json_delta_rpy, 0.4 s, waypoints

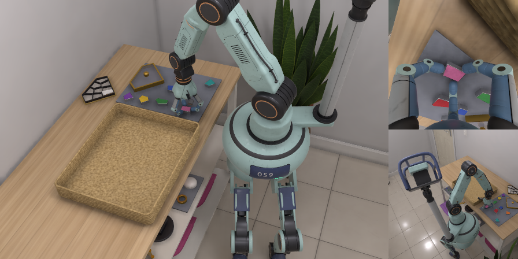R -234 -308 15, 0 1 -100, -24 -97 -1, 38, tips 0 -27 133, 23 13 132, -23 13 132. Base. Camera 1107 -228 1241, -71 -3 -71, 0 100 -4

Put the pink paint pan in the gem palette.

{"arm": {"position": {"x": 0.0, "y": 0.1, "z": 0.1}, "grip": 0.10, "thumb": {"thumb_x": 0.0, "thumb_y": 3.7, "thumb_z": -1.1}, "index": {"index_x": -4.8, "index_y": -2.8, "index_z": -0.9}, "middle": {"middle_x": 4.8, "middle_y": -2.8, "middle_z": -0.9}}, "base": {"forward": -0.1, "left": 0.2, "turn_left": 0.0}}
